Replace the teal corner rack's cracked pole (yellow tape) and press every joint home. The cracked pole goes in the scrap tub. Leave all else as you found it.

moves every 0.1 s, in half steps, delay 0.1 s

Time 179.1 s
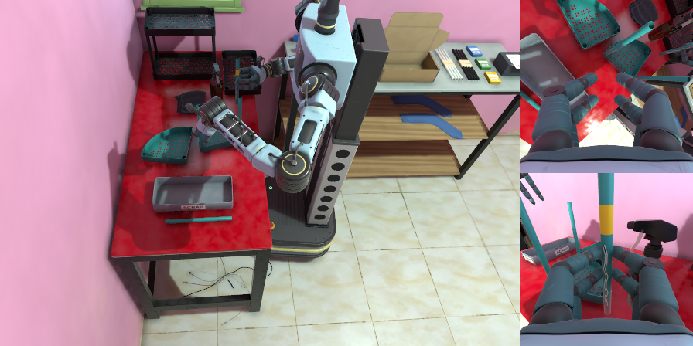C553 R491774580418500442442500582008t518489630i519513630m481513630r481489630e603738605 L468747477483587546547466581024t519520631i519480631m481480631r481520631e535704404

L487496366486464473500
L488496363486464473500
L488496363486464473500
L487496366487464473500
L488504374488466475500
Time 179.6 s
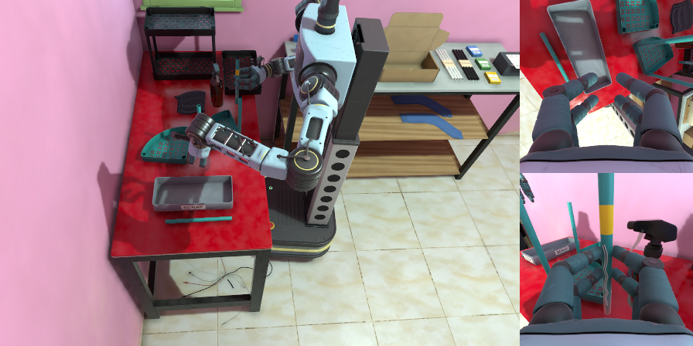C553 R491774580418500442442500582008t518489630i519513630m481513630r481489630e603738605 L465746448490593535517467593024t519520631i519480631m481480631r481520631e541697401

L490516384489470476500
L491538405488476481500
L494562427491480486500
L497590454495486491500
L499612475
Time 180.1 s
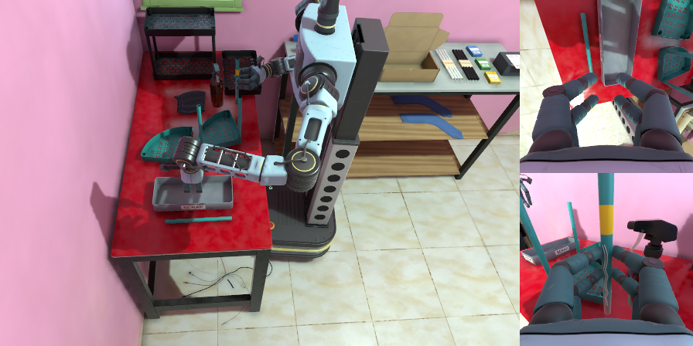C553 R491774580418500442442500582008t518489630i519513630m481513630r481489630e603738605 L463751428498596528495472596024t519520631i519480631m481480631r481520631e539698402

L501628487498496501500
L500634496
L501634497499498503500e485538512
L502628499499498503500
L502614499499498503500
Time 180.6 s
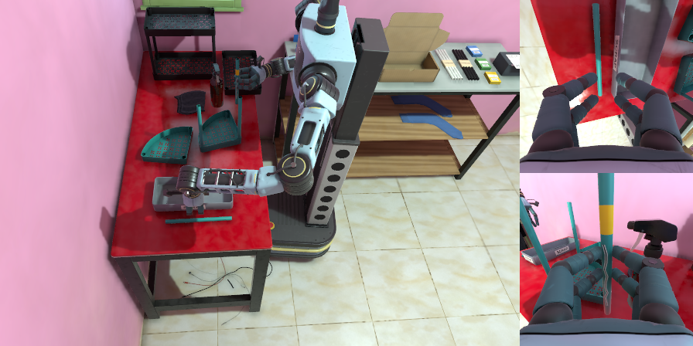C553 R491774580418500442442500582008t518489630i519513630m481513630r481489630e604738605 L462780424498596528491472596024t519520631i519480631m481480631r481520631e537706404

L503596501
L503572501
L503550501
L503528501
hold
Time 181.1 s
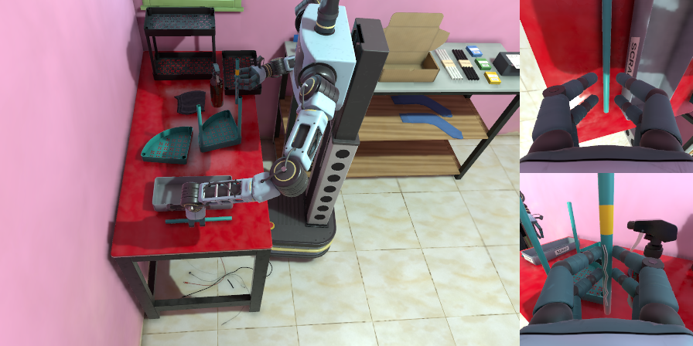C553 R491774580418500442442500582008t518489630i519513630m481513630r481489630e604739605 L462798424498596528490472596024t519520631i519480631m481480631r481520631e533713407

hold
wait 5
R501500504
hold
hold
R503498501
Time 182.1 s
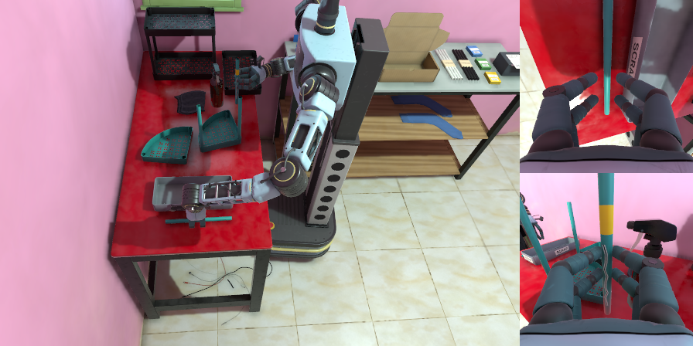C553 R491774580418500442442500582008t518489630i519513630m481513630r481489630e604739605 L462799424497596527490473596024t519520631i519480631m481480631r481520631e533714407

hold
hold
L500510504
L499524509
L499542515
L500552517
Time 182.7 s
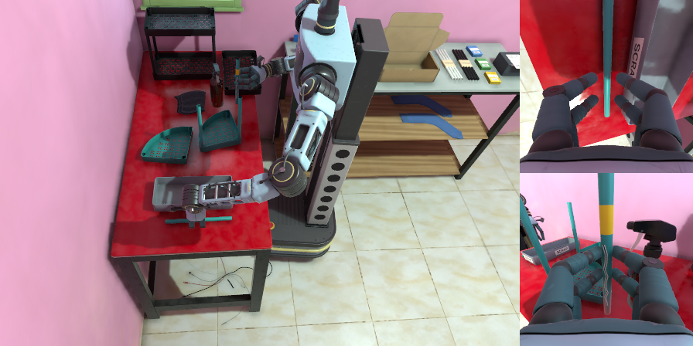C553 R492774580418500442442500582008t518489630i519513630m481513630r481489630e604739605 L462801424497596527490473596024t519520631i519480631m481480631r481520631e533715408

L500550517
L499544515
L501536513
L501528508t500495500i500504500m500505500r500495500
L502518506
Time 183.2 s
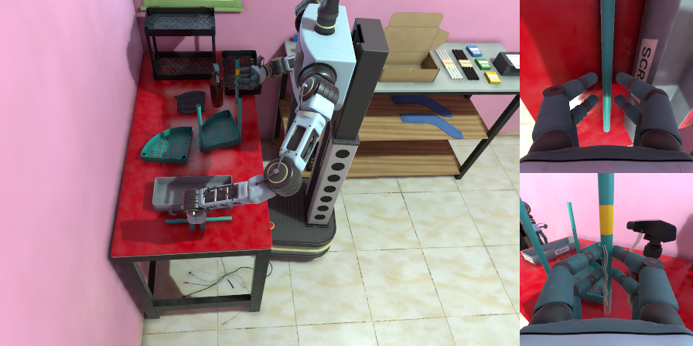C553 R491774580418500442442500582008t518489630i519513630m481513630r481489630e604739605 L462811427497596527490472596024t519520631i519480631m481480631r481520631e530721412

L501510504r500495500
Lt500495500i500504500m500505500r500495500
Lt500495500i500504500m500505500r500495500
Li500504500r500495500
Li500504500m500502500r500497500
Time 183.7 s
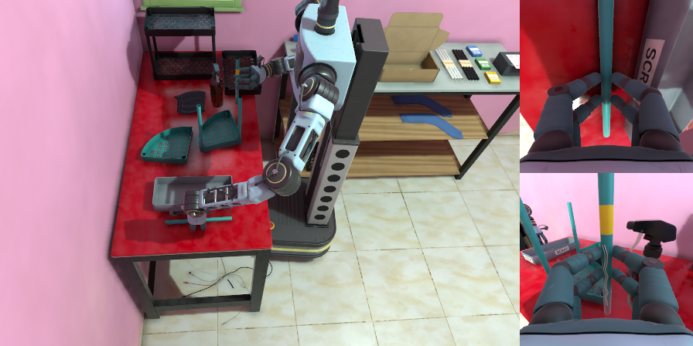C553 R491774580418500442442500582008t518489630i519513630m481513630r481489630e604739605 L462813428497596527490473596011t519513631i519486631m481487631r481513631e529723413

Li500501500m500502499r500497499
Lt500496498i500506498m500508497r500492497
L503500497494498500500t500493497i500509496m500511495r500489495
L503498490487498499500
L504498481475500497500t500496499i500507497m500508497r500492497
L504498477467500498500t500497499i500505498m500506498r500494498
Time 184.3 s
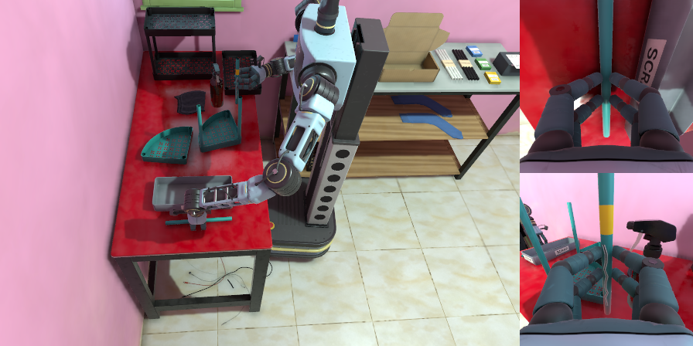C553 R491774580418500442442500582008t518489630i519513630m481513630r481489630e604739605 L462813427497597524490476596007t519511630i519488631m481488631r481512631e530722413

L503498475464500497500t500499499i500502499m500502499r500498499
L503496475467500498500t500501500i500499500m500499500r500501500
L502498482478500498500t500503500i500497500m500497500r500503500
L503498490487500499500t500505500i500495500m500495500r500505500
Lt500506500i500494500m500494500r500507500
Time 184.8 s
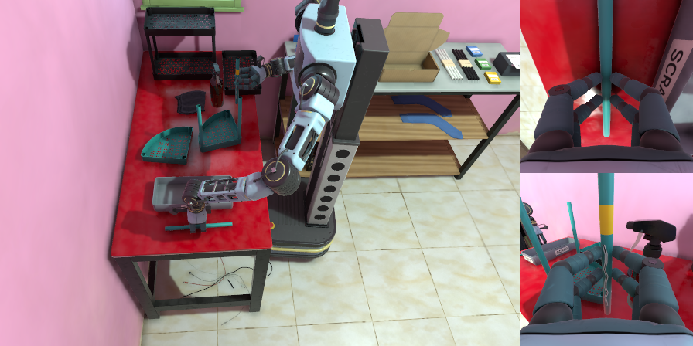C553 R491774580418500442442500582008t518489630i519513630m481513630r481489630e604739605 L462813422500600502489498599010t519513631i519486631m481487631r481513631e529721412

Li500496500
L500502500r500503500
Ri501458466m501459468r501540467 L501504502
L501504502
L503504501
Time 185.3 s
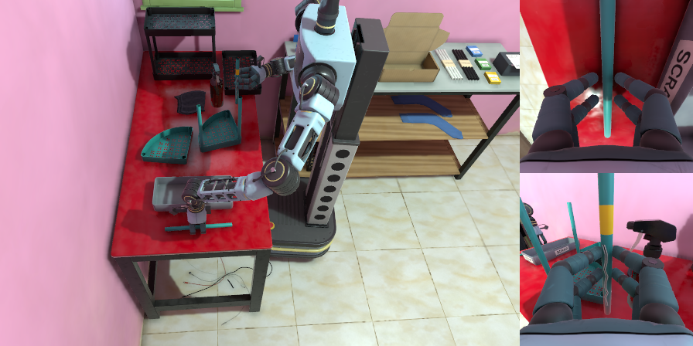C553 R491774580418500442442500582008t518489630i519513630m481513630r481489630e604739605 L462814421500600500489500599021t519519631i519481631m481481631r481520631e528721413

hold
hold
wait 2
L501500502t500496500i500504500m500505500r500494500
hold
L500502500t500496500
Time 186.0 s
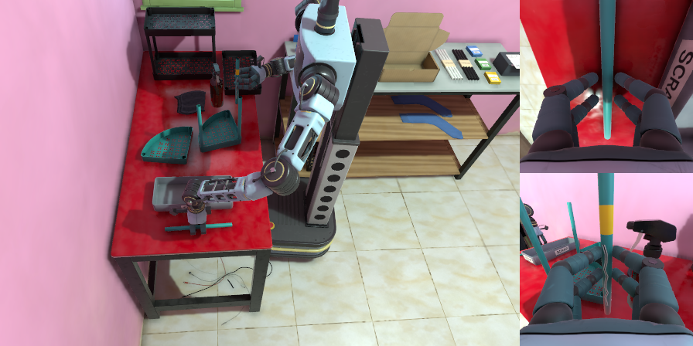C553 R491774580418500442442500582008t518489630i519513630m481513630r481489630e604739605 L462814421500600500489500599020t519518631i519482631m481481631r481519631e528721413

L502502499t500496500i500504500m500505500r500494499
Lt500496500i500504500m500505500r500494499
Lt500498500i500504500m500502500r500497500
Lt500495498i500509497m500510496r500490496
Lt500483491i500527485m500527485r500473485
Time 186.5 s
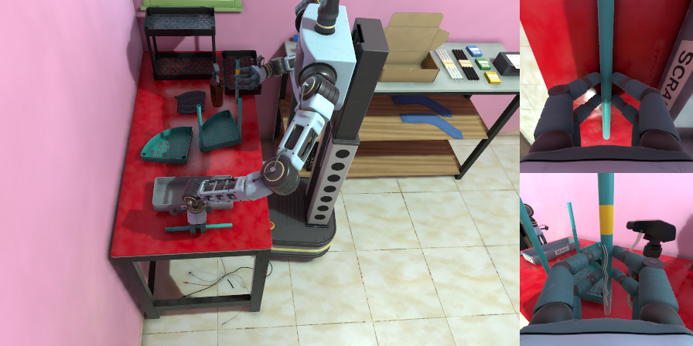C553 R492774580418500442442500582008t518489630i519513630m481513630r481489630e604739605 L462814421500600500489500599012t519514631i519485631m481486631r481514631e528721413

Lt500473483i500540471m500540470r500459470
Lt500471481i500542467m500542466r500457466
Lt500472482r500458467
L503496501t500473483
L502492499
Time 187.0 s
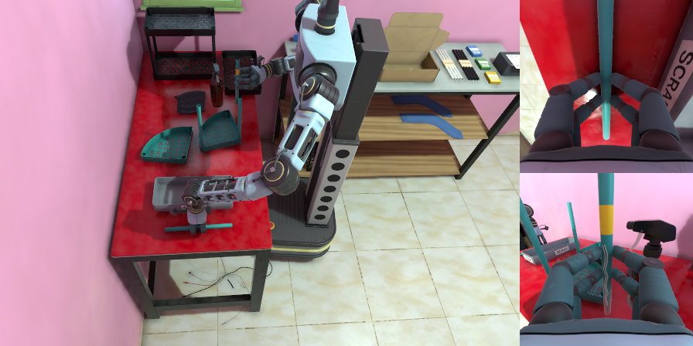C553 R491774580418500442442500582008t518489630i519513630m481513630r481489630e604739605 L462814421500600500489500599007t519511629i519487630m481488630r481512630e528721413

L500484500
L500476500
L501464502
L503452501
L503438501
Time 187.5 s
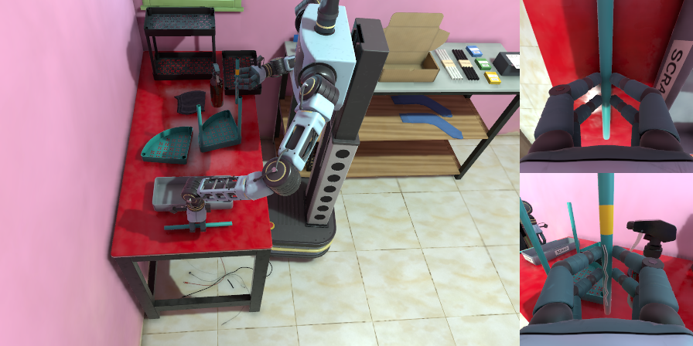C553 R491774580418500442442500582008t518489630i519513630m481513630r481489630e604739605 L462810421500600500489500599007t519511629i519487630m481488630r481512630e529720412

L502430499
L501436502
L501450502
L503470501
hold
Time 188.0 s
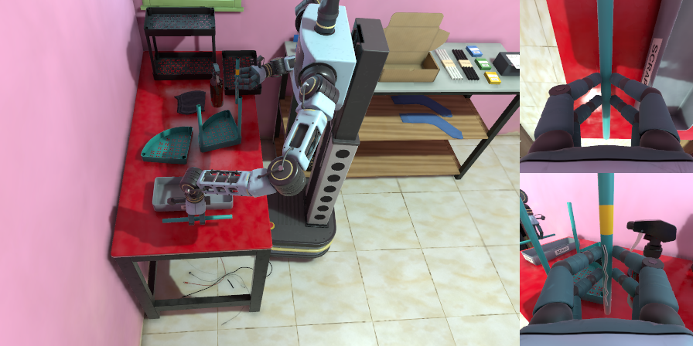C553 R491774580418500442442500582008t518489630i519513630m481513630r481489630e604739605 L462798421500600500489500599007t519511629i519487630m481488630r481512630e532714408

hold
hold
R500490504503502503500 L502490510503504501500
R499480509505502507500 L502482523504508505500
R499468513509502512500 L503466542507514508500
R499460515509502514500 L504454561512520510500
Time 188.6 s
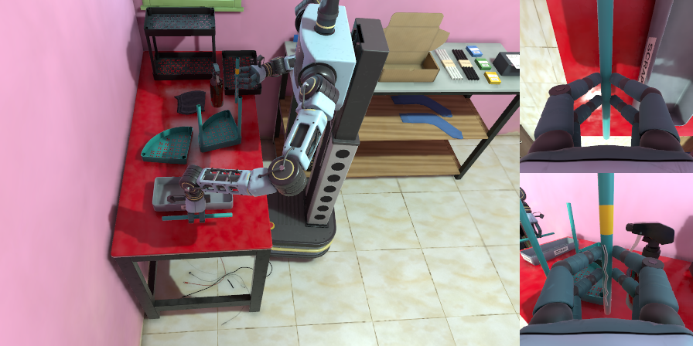C553 R491773581418500443443498582008t518489630i519513630m481513630r481489630e604738605 L462796422499600501491499600007t519511629i519487630m481488630r481512630e532713407

R499460515509502514500 L505438580516526513500
R498466511507502512500 L505428592519532516500e516466485
R499478509505500509500 L506420600520534518500
R500488504502500506500 L506418605522536517500
L505418607522536517500t500474484i500541466
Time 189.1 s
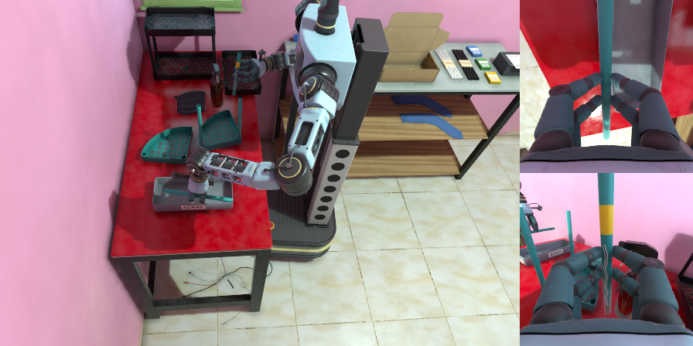C553 R491766583417496444445488582008t518489630i519513630m481513630r481489630e605737604 L463783439490599512511489599007t519511629i519487630m481488630r481512630e536707404

L504418606522538519500
L504418606522538519500
L504418606524536519500
L504418606524536517500
L504418606522536517500
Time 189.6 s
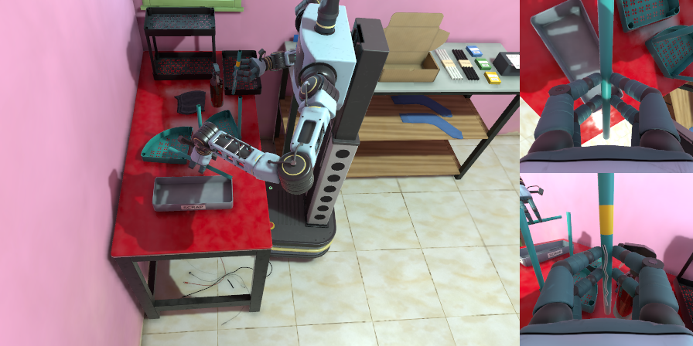C553 R490765583417496444445487582008t518489630i519513630m481513630r481489630e605737604 L463766461483594531539478589007t519511629i519488630m481488630r481512630e536704403

L504418606522538519500
L504418606522538519500
L504420606522538519500
L504420606522536519500
L503420604522536519500e451516528
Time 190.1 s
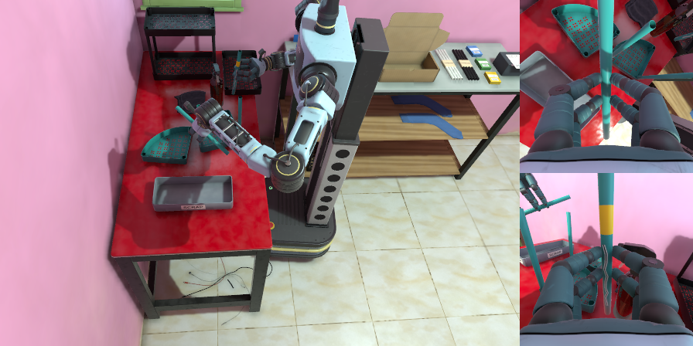C553 R490765583417496444445487582008t518489630i519513630m481513630r481489630e605737604 L464748484482585550565472571007t519511629i519488630m481488630r481512630e531707406

L503422604522536519500
L507434602524534519500
L510452603526532518500
L515480599529530519500
L518508598531526520500
